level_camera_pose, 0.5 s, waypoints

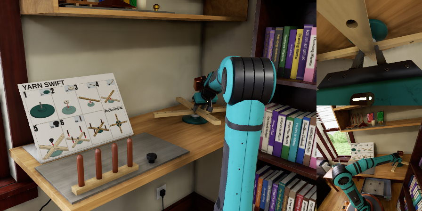R 212 408 1377, -21 74 64, -95 1 -32, 31. Camera 481, 0 28 96, 100 -2 0
R553602594479574564405501468031

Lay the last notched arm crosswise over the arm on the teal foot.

R553603594479574564405501468000
